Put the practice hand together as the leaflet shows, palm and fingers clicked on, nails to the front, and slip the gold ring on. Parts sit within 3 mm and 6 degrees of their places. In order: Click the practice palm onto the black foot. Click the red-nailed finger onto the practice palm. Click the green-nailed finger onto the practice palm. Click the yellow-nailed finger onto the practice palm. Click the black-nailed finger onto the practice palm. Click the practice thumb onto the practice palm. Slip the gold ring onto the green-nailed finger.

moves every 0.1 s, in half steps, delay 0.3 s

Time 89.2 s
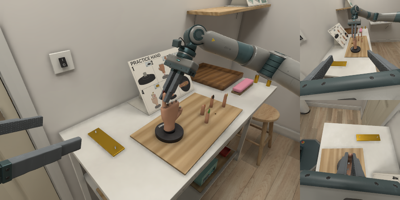C531 R510592400456583467440500580014e620565416 L448564324551536578584500445128e439603221

hold
hold
R500498500
R500502500
R500506498
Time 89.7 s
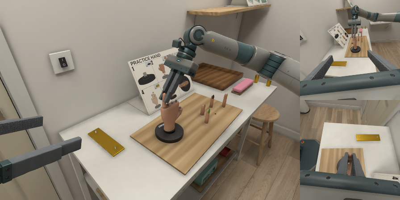C531 R510592400455583467440500580014e620565416 L448564324551536578584500445128e439603221

R500514498
R500518498
R498518498
R498522498500500500500
R498524498
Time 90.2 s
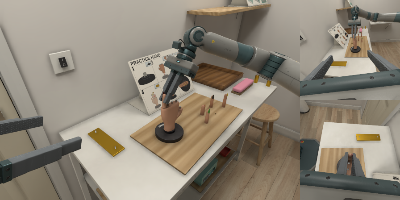C531 R510594400455583467440499580014e620565416 L448564325551536578584500445128e439603221

hold
R498518498
R500508500
R500502500
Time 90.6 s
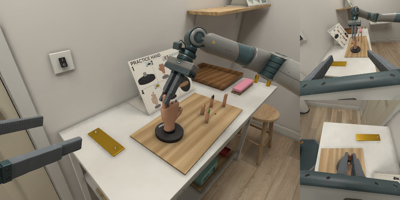C531 R510594400455583467440499580014e621566416 L448564324551536578584500445128e439603221

R500496500
R500492498
hold
hold
hold
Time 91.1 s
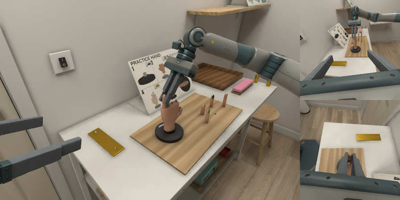C531 R510594400456583466440501580014e620566416 L448564325551536578584500445128e439603221

R500492498502500502511
hold
hold
hold
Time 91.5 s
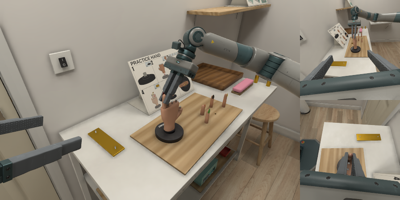C531 R510594400456583466440501580014e620566416 L448564325551536578584500445128e439603221

hold
hold
hold
hold
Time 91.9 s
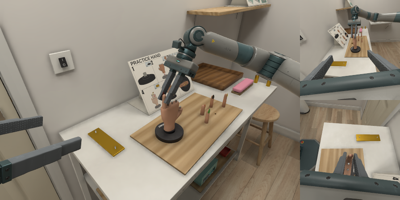C531 R510593400455583467440500580025e620565416 L448564324551536578584500445128e439603221

R517484511
R535470524
R558462539504502494500
R578466546509506488512
R601482553515512479500
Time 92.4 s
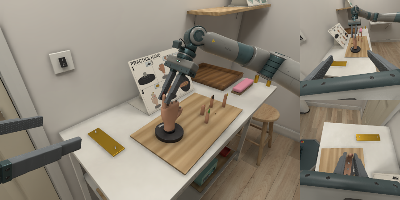C531 R513590402455583467440500580025e622565416 L448564325551536578584500445128e439603221

R623500558519516471500
R637520559522520463500e566470493
R643536557524520461500
R642554549522520459500
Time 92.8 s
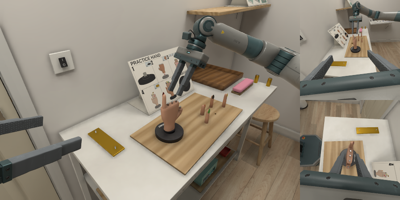C531 R526588410462589475444499583037e631560415 L448564324551536578584500445128e439603221

R636568545522520459500
R622582538520520459500
R606590533518520461500
R575584522514514469500
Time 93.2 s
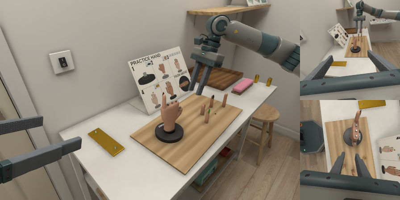C531 R552597419483598492456500590037e643558414 L448564324551536578584500445128e439603221

R545570512507510480500
R520544505504504490500
hold
hold
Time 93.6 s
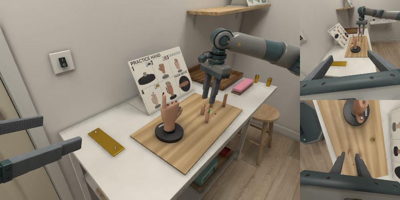C531 R564610423498600499463500593037e647561413 L448564325551536578584500445128e439603221

hold
hold
R500516498
R502536498
R502562498
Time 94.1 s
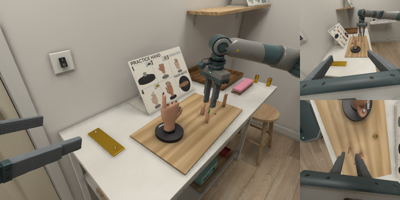C531 R565613423500600500463500593037e648562413 L448564325551536578584500445128e439603221

R502574498
R502576498e504524498
R502566498e504520498
R500550498e498512500
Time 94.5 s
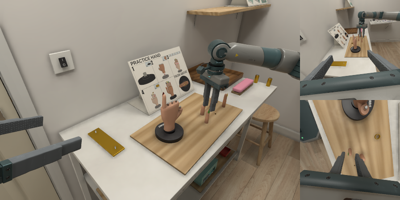C531 R565621424500600500464500593037e648565412 L448564325551536578584500445128e439603221

R500538498
R500522498
hold
hold
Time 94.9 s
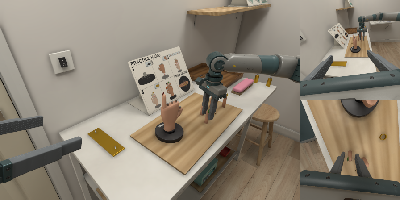C531 R565631423500600500463500593037e649568412 L448564325551536578584500445128e439603221

hold
R500498498500500500462
hold
hold
hold
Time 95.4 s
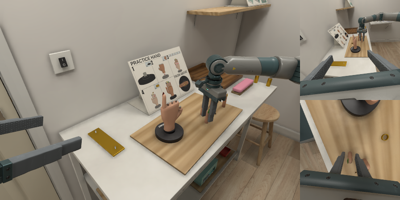C531 R565632423500600500463500593037e649568412 L448564325551536578584500445128e439603221

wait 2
R502478498
R500458498500502500500
R500442498500508500500
R498442496500518500500
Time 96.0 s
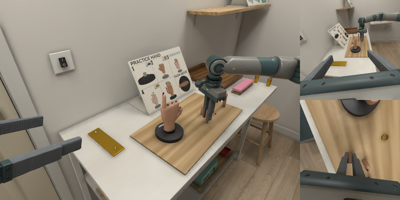C531 R565632423500600500463500593016e649568412 L448564325551536578584500445128e439603221

R496448496500530500500
R492452496500540500500
R490456494500548500500
R488458493500550500500
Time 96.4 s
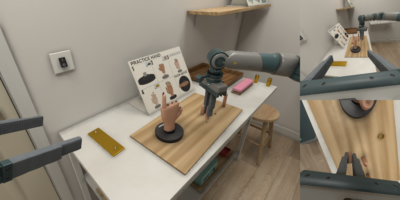C531 R565624423500600500469500595016e649565412 L448564325551536578584500445128e439603221

R486460493500550500500
R484460491500550500500
R482460491500550500500
R482460491500550500500
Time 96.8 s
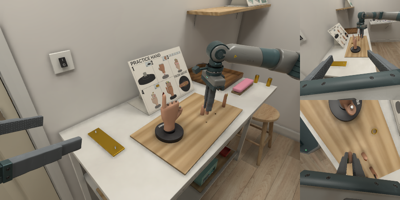C531 R563617423500600500495500600016e646563413 L448564325551536578584500445128e439603221

R482462491500550500500
R480462491500550500500
R478462491500548500500
R478462493500548500500e468476504
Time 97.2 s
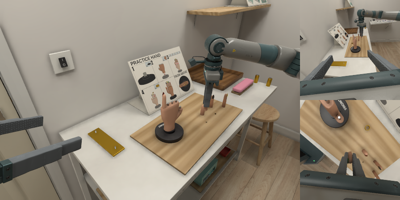C531 R560611421500600500524500597016e642561414 L448564325551536578584500445128e439603221

R478464493500550500500
R478464493500550500500
R476466491500550500500e470470502
R474464491500550500500e472460501
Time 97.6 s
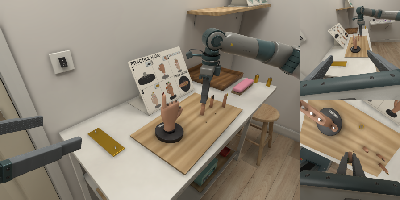C531 R556605420500600500550500587016e638558414 L448564325551536578584500445128e439603221

R474464491500550500500e470464500
R474466493500550500500
R474466491500550500500e466476500
R472468491500550500500e468464498
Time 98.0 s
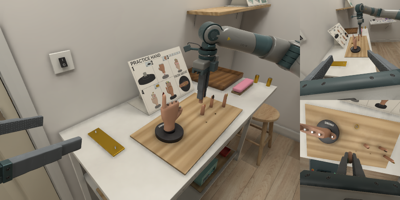C531 R552599419500600500573500569016e634552415 L448564325551536578584500445128e439603221

R472468491502548500500e472460497
R470470491502548502500e470466496
R470470491500550502500
R470472491500550502500
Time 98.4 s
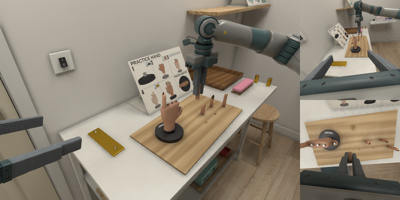C531 R547593418500600500591500542016e629547414 L448564325551536578584500445128e439603221

R469474488500550500500
R469474486500550500500
R467476484500550500500
R467476486500550500500
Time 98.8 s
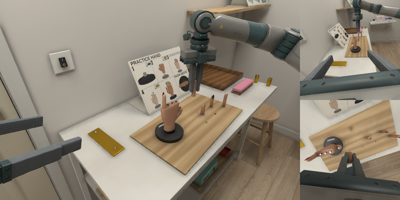C531 R542589417500600500599500514016e624543414 L448564325551536578584500445128e439603221

R467480486500548500500e462466492
R467480484500548500500e467456488
R467482482500550500500
R465484482500550500500
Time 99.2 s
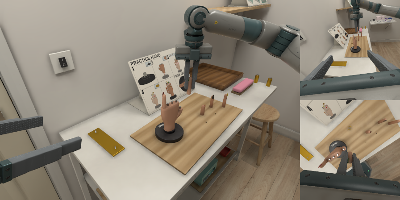C531 R536586415500600500599500489016e618540413 L448564325551536578584500445128e439603221

R465486482500550500500
R463488482500550502500
R465492482500550502500
R465494480500550500500
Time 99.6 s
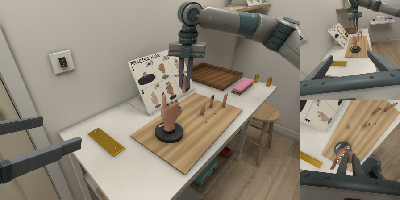C531 R531583412501600500592499461016e613534412 L448564324551536578584500445128e439603221

R465498480500548500500
R465502478500546500500
R465512478500540500500
R467520476500530500500
